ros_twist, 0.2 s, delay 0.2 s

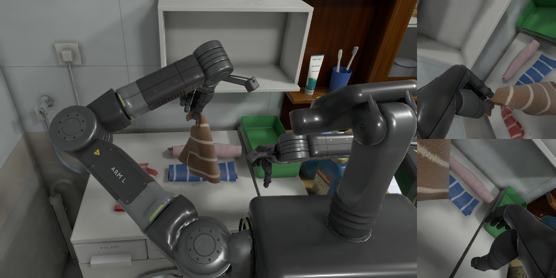R 431 21 133, 8 2 -100, 98 19 8, 75, tips 15 2 124, 21 92 125, 4 92 125, -13 92 121, -28 94 107. L 439 225 352, 7 29 -95, -99 12 -3, 0, tips 13 -36 125, 22 -51 126, 4 -50 126, -12 -47 122, -28 -49 110. Base. Camera -301 249 786, 81 -7 -58, -6 -100 3

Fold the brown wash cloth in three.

right_twist: {linear: {x: -0.002, y: 0.000, z: 0.001}, angular: {x: 0.00, y: 0.00, z: 0.00}}
right_gripper: {position: 0.076}
right_thumb: {thumb_x: 0.000, thumb_y: 0.000, thumb_z: 0.000}
right_index: {index_x: 0.000, index_y: 0.000, index_z: 0.000}
right_middle: {middle_x: 0.000, middle_y: 0.000, middle_z: 0.000}
right_ring: {ring_x: 0.000, ring_y: 0.000, ring_z: 0.000}
right_little: {little_x: 0.000, little_y: 0.000, little_z: 0.000}
left_twist: {linear: {x: -0.001, y: 0.024, z: 0.002}, angular: {x: 0.49, y: -0.02, z: -0.01}}
left_gripper: {position: 0.000}
left_thumb: {thumb_x: 0.000, thumb_y: 0.000, thumb_z: 0.000}
left_index: {index_x: 0.000, index_y: 0.000, index_z: 0.000}
left_middle: {middle_x: 0.000, middle_y: 0.000, middle_z: 0.000}
left_ring: {ring_x: 0.000, ring_y: 0.000, ring_z: 0.000}
left_little: {little_x: 0.000, little_y: 0.000, little_z: 0.000}
cmd_vel: {linear: {x: 0.000, y: 0.000}, angular: {z: 0.00}}
